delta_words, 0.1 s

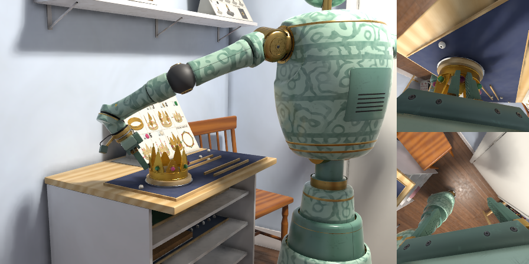R 708 68 1980, 0 100 0, 89 0 45, 110. L -187 360 1435, 52 84 15, -28 0 96, 14. Base. Camera 438, 0 17 99, 100 0 0

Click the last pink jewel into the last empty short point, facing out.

R left 1 L left 2 near 1 tipaway 0 close 14 B500500500
